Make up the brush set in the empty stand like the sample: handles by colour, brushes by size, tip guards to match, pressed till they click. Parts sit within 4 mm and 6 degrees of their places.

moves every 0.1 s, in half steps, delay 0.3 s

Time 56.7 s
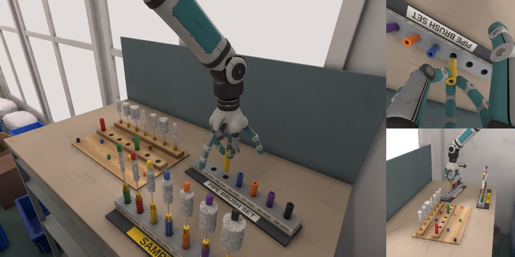C528 R530597392510599503474500597012t500487646i590471645m509513646r492511646l411471645e453473349

R503520501497500504500
R503530501497500504500
R500534500
R498536496
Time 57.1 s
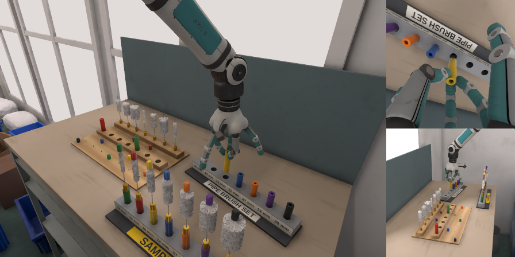C528 R530599392509600502474500597012t500487646i590471646m509513646r492511646l411471645e454473349

R498536496
R499532498
R499524498
hold
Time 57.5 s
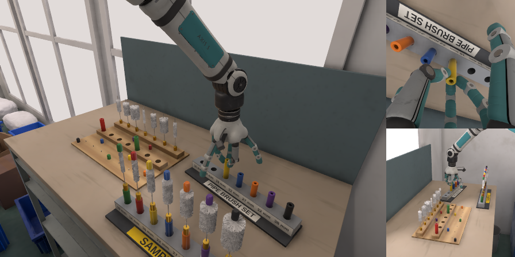C528 R530607392508600501474501597012t500487646i590471646m509513646r492511646l411471645e456479351

R499502498
hold
hold
Rt500509495i500500499m495492496r506494496
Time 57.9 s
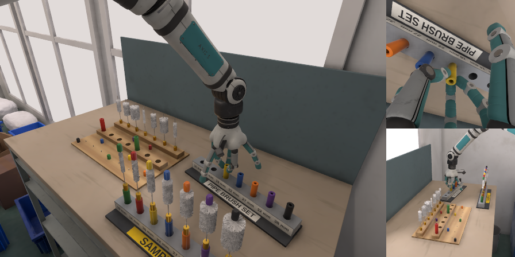C528 R530611392508600501474501597012t500487646i590471646m509513646r492511646l411471645e458482352

R498500496t500503499i500500499m498497499r502498499
Rt500499500i501500500m500501500r499500500
Ri501500500r499500500
Rt500500499m501501499r499501499
Rt500500499m501501500r500501500
Rt500497500m502502500r498503500
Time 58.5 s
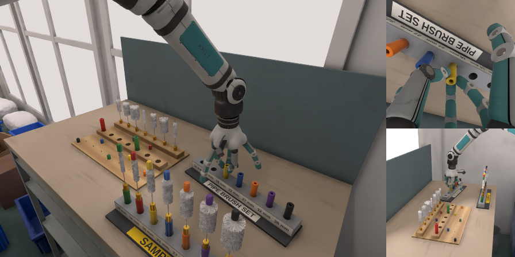C528 R530611392508600501474501597014t500486647i590471645m509513646r492512646l411471645e458483352

Rt500493500i507497496m504505500r497505500l492498496
Rt500493500i513495492r497504500l485495491
Rt500496500i516494489m502502500l485495491
Ri513496491m500500501l487496491
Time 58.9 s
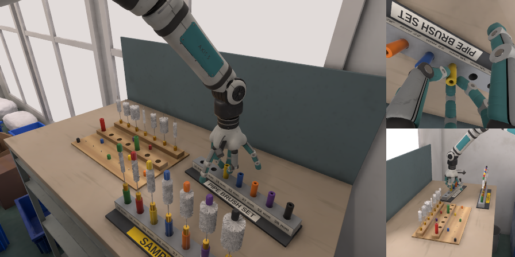C528 R530611392508600501474501597017t500484646i590471645m510515646r490513646l411471645e458483352

R499496498i511497492l490497492
R499492498i507498494l493498494
R499482498i504498496l495498496
R496468500
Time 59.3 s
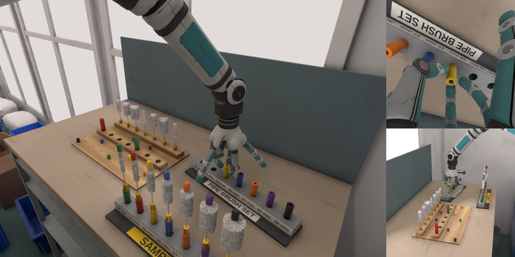C528 R530611392508600501474501597028t500478646i605466636m513518646r488517646l395466636e458483352

R486444507500502500500
R470426516i501500499l499500499
R446428532500504500500
R426442544
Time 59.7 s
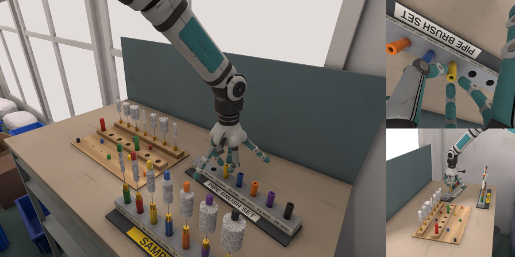C528 R530608392508600501474501597028t500478646i612463630m513518647r488517646l388463630e457480351

R415456553500504500500
R409468556500504500500
R407478557500504500500
R407484557502504499500
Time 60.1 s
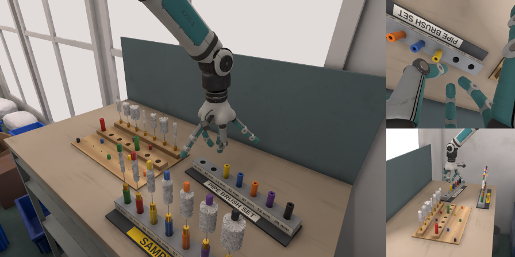C528 R519593399509600501476501597028t500478646i612463629m513518647r488517646l389464631e448468352

R407490557
R406492555501504502500
R406496555501504502500
R407496557502504499500
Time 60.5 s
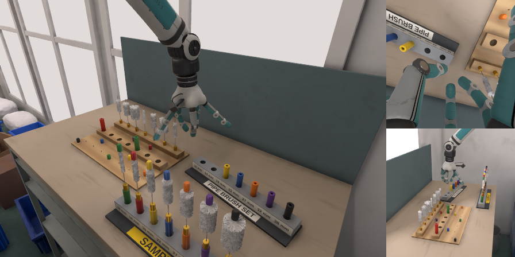C528 R500588412510600501480501598028t500478646i613463629m513518647r488517646l389464631e436461357

R407498557502504499500
R406502555500504500500
R407502557500504500500
R407504557
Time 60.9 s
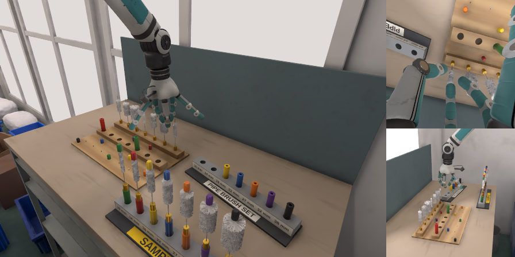C528 R479587425510599501483501598028t500478646i613463629m513518647r488517646l389464631e427458362

R407504557502502499500
R408506554502504499500
R407506557503504501500
R407508557501504502500
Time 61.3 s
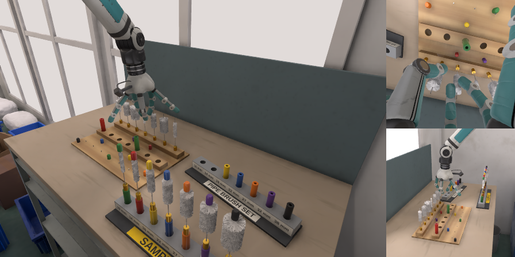C528 R459588438511599501485501599028t500478646i613463629m513518647r488517646l389464631e417459369

R408510554500504500500
R409514556502504499500
R408518554502504499500
R410522553502504499500
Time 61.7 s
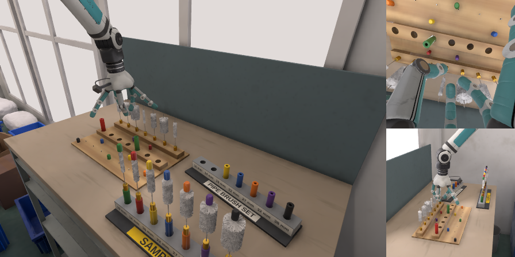C528 R438590451511599501488501599028t500478646i613463629m513518647r488517646l389464631e408462376

R417530550
R429538542500502500500
R455536526
R480528509
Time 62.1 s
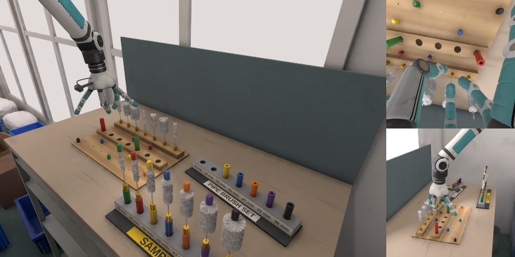C528 R419595464513599501492500600028t500478646i613463629m513518647r488517646l389464631e399469384

R494514501503500501500
hold
hold
hold
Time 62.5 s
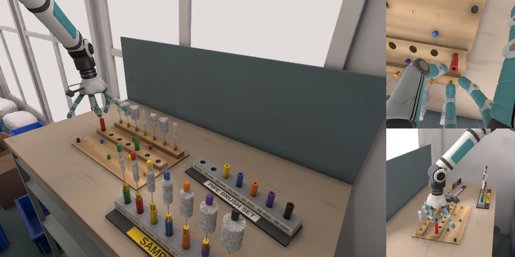C528 R408603471513599500493501600028t500478646i613463629m513518647r488517646l389464631e394478389

R498512496
R496526497m499498500
R496532497t500504501m497496500r502497501
R499528498m497496500
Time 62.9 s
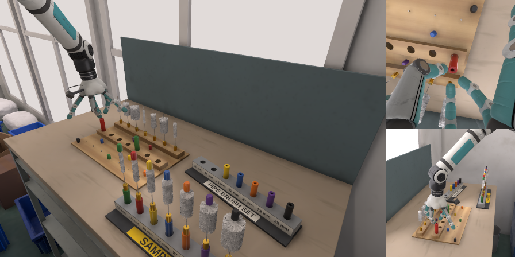C528 R408603471513599501493500600028t500478646i613463629m513518647r488517646l389464631e394478389

R500518496t500505500m497495500r503496500
Rt500506500m497495500r503495500
Rt500506500m497495500r503495500
Rt500503500m499499500r503495500
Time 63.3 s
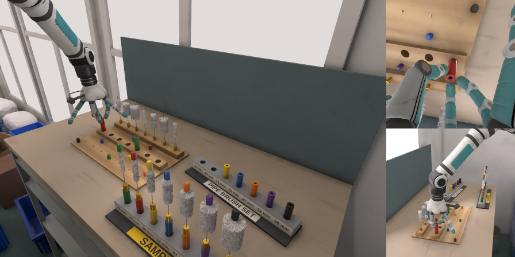C528 R407610471513599501493500600022t500481647i613463629m511515647r489516647l389464631e394482391

R499496498t500504497m497496497r502497497l499500499
R499484498t500509494i497501503m494492494r505493494l501500501
R500468496t500515491i495502505m492489492r507490492l504501503
R512444488t500515491i494502505m492489493r508490493l506502505
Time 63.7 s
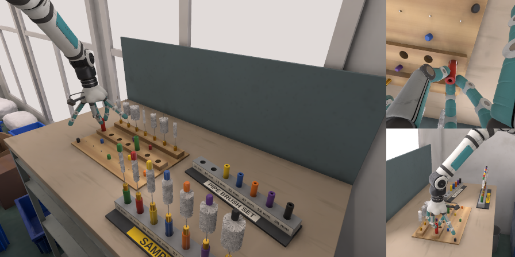C528 R407610471513599501493500600015t500485648i613463629m509512648r491512648l389464631e394483392

R527428478i494502505l507502505
R555432466501500502500i494502505r507490493l506502505
R576450451i494502505r506489493l506502504
R589464445t500510495i494502504m495493496r504492496l506502504
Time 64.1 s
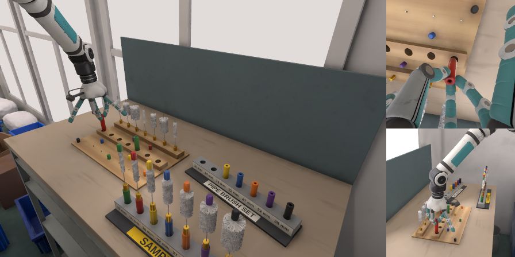C528 R408604470513599501493500600012t500486647i609465633m508511646r492512646l393465634e394478389

R590472442i494502504
R590480442i494502504m495492495l506502503
R592484441i493502504l505502503
R592486441l505502503
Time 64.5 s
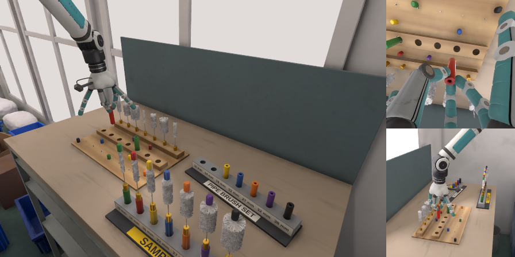C528 R423593461512599501493499600012t500486646i602467639m508511647r492512646l401468640e401467381

R592488441l505502503
R594490441i497501501
R594490441498500501500
R592492441i497501501l501500500
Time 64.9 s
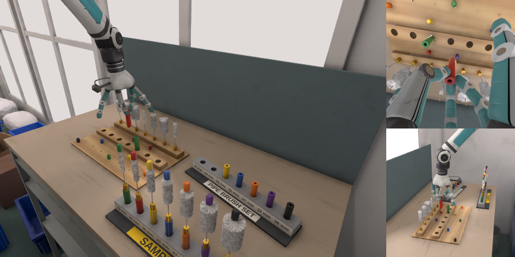C528 R444589449511599502493499600013t500485647i594470643m508511647r492512647l406470643e410461374

R592494441
R594494441
R594496441r504491495l501500500
R594498441
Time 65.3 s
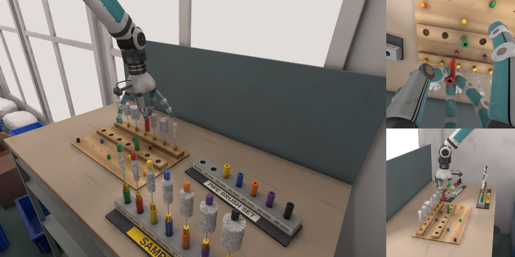C528 R464588436511599501493500600013t500485647i591471644m508511647r492512647l410471645e420459368

R592500441
R592502441500500500500
R594504441
R594508441
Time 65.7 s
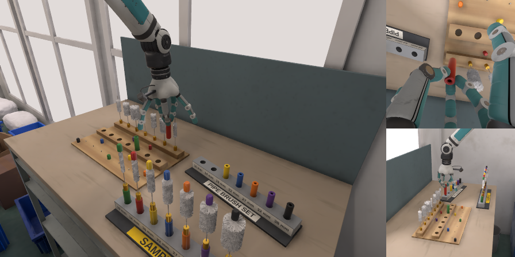C528 R485588424511599501493500600013t500485647i590471645m508511647r491512647l411471645e429459362

R590514442
R581524447t500511494
R571532453
R545534470t500512493r505491494
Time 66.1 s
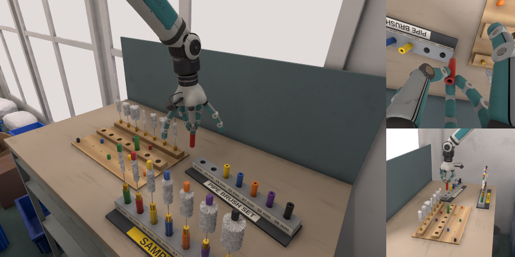C528 R505589411510599501493500600013t500485647i590471645m508511647r491512647l411471645e439463357

R522528485
R505514496t500513493m495491494r505490494
hold
hold
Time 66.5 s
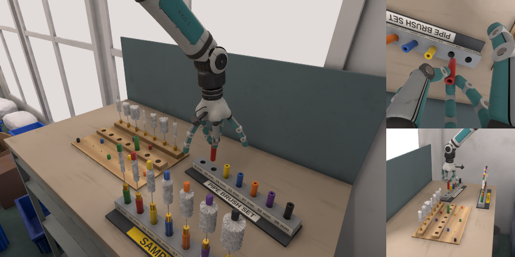C528 R520596402510600501493500600012t500485647i590471645m508511647r491512647l411471645e448471354

hold
R499508498498500501500
R500518500494500501500
R500528500494500501500
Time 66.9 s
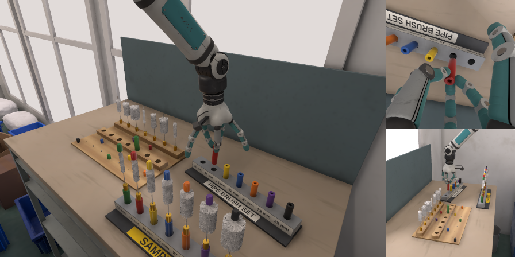C528 R521598402510599501493500600012t500485647i590471645m508511646r491511646l411471645e449472354

R499534498496500500500
R499536498
R497534499
R499528498
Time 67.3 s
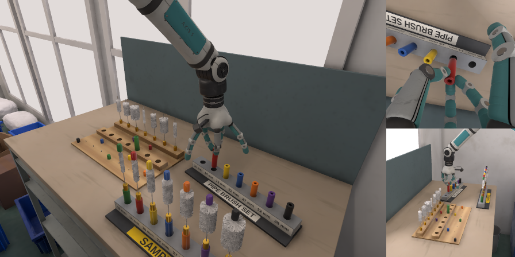C528 R521602402510599497493503600012t500485647i590471645m508511646r491511646l411471645e451476356

R498522496
R498512496
hold
Rt500514492m494491495r506490494
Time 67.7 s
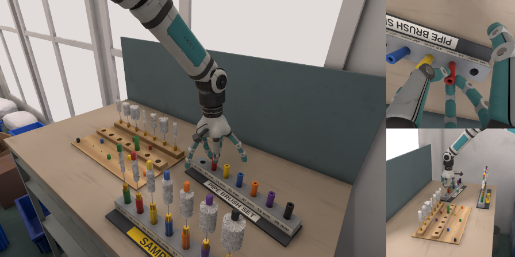C528 R521610402510599496493504600012t500485647i590471645m508511646r491511646l411471645e452481358

Rt500515491m494491494r506489493
Rt500511493m496493495r505492495
Rt500504498m499497498r502497498
R499500498t500499500m501500500r499500500
Rr499501500
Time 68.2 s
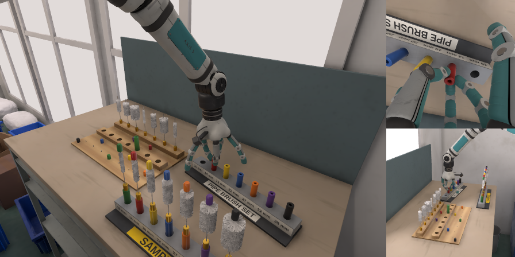C528 R521611402510599497493504600012t500486647i590471645m508511646r491511646l411471645e453481358

Rt500499500m500501500
R498498496m501501500r499501500
Rt500497500m502503500r498502500
Rt500494499i508498496m504506500r496505500l492497496
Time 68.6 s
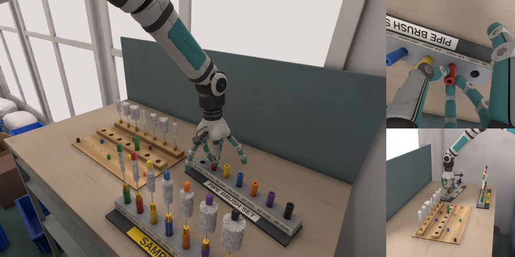C528 R521611402510599496493504600015t500483647i590471645m509511646r490513646l411471645e453482358

Ri513496493l487496492
Rt500497500i513496492r498503500l487496492
Ri513496491l487496491
Ri511496491
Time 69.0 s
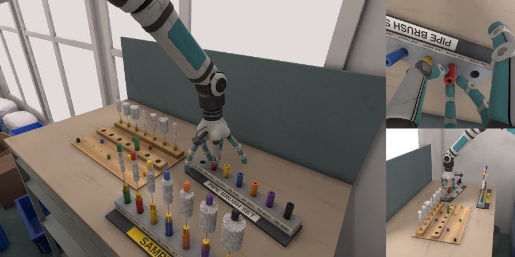C528 R521611402510599496493504600023t500479647i593470643m511515646r488516646l407470643e453481358

R499494498l493498495
R499482498i505498496l494498496
R495466498i503499498l495498496
R478446506
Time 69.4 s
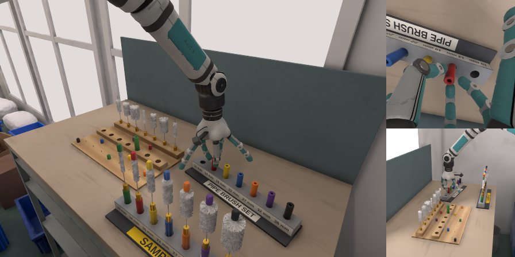C528 R521611402510599496493504600028t500477647i609465633m513518646r487517646l393465634e453481358

R459430517502500499500
R431436528
R411452537502500499500
R402470541
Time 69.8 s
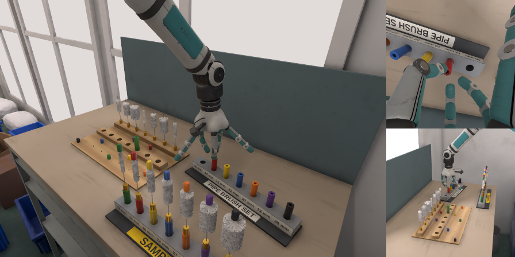C528 R518602404510599497492504600028t500477647i613463629m513518646r487517646l387463629e450476358

R399480543503498501500
R399486543503498501500
R399490543
R397494544502500499500
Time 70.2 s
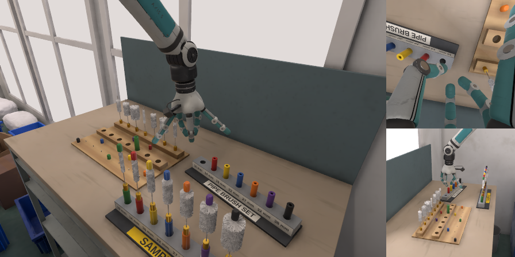C528 R499593412511599498492503600028t500477647i612464630m513518646r487517646l387463629e439464359

R396500542
R396506542503500501500
R401514542503498501500
R410528538
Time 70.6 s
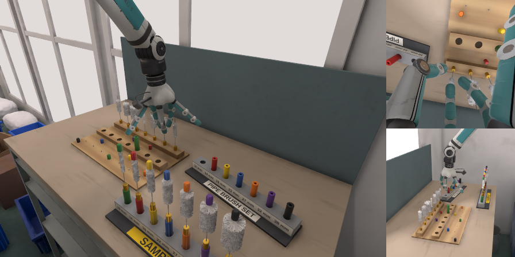C528 R476592423512599499492502600028t500477647i612464630m513518646r487517646l387463629e427459363

R424540531503500501500
R453540518
R481532507
R496518500
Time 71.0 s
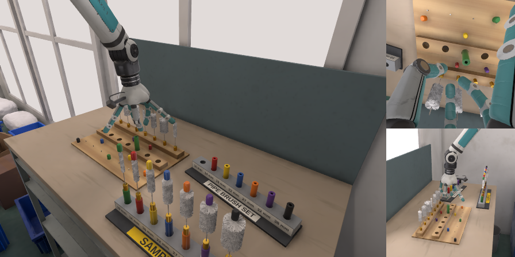C528 R456597432512599500491501600028t500477647i612464630m513518646r487517646l387463629e418459369

hold
hold
hold
R497512499
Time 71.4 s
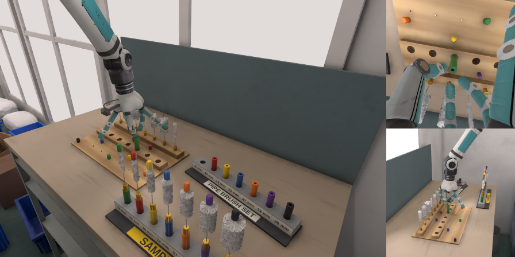C528 R452603434512599501491500600028t500477647i612464630m513518646r487517646l387463629e417462373

R496526500t500502500m499499500r501499500
R497534499t500505500m497496500r503497500
R499530498t500505500
R501518497t500506500m497496500r503496500
Rt500506500m497496500r503496500
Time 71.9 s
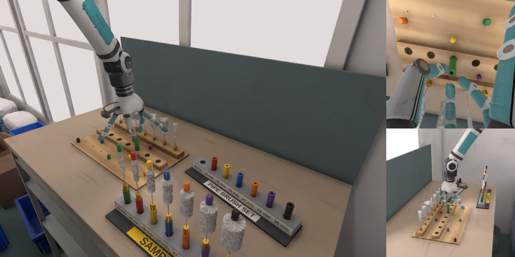C528 R451606434512599501491500600028t500478647i612464630m513517646r487517646l387463629e417464375

Rt500505500m497496500r503496500
Rt500501500m500499500r500499500
R499496498t500506496m497496497r503496497l501501501
R499486498t500512493i497501503m494492494r506492494l504502503
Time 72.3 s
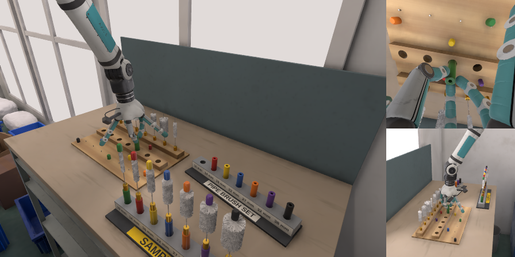C528 R451611434512599501491500600017t500485647i612464630m510513647r490514647l387463629e418467376

R501472497t500515490i493502506m492490492r508490492l506502506
R512452492t500514491i492503507m493490493r507490493l506502505
R526438485t500512493i493502506m494492495r505491495l506502505
R553444475t500509495i494502505m496494496r504492496l506502505
